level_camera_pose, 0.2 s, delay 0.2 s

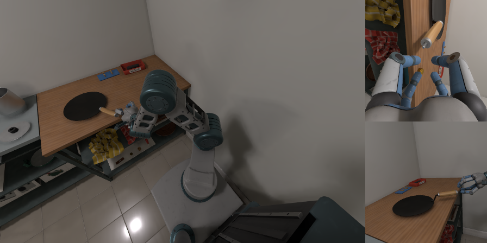R -341 599 507, -62 43 66, 32 -63 71, 42, tips 0 -31 157, 31 0 158, 0 30 157, -30 0 157. Base. Camera 664, 0 81 59, 100 0 0
R415650377438543566532437571042t500500500i500500500m500500500r500500500 B500500500

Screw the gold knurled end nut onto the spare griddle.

R415649382451565559481427565042i501500500
